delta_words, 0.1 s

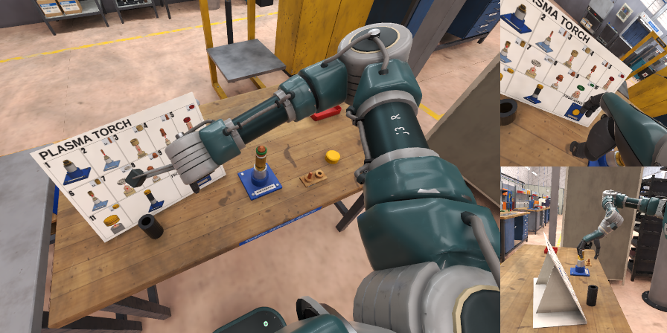R -153 480 325, 0 100 0, -41 -1 91, 56, tips 15 11 124, 24 82 126, 7 82 125, -10 40 66, -21 39 60. Base. Head -24 53. Camera 656, 0 80 60, 100 0 0

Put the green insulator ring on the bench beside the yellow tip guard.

R right 50 up 17 away 28 tipaway 0 close 1t500500500i500500500m500500500r500500500l500500500 B500500500
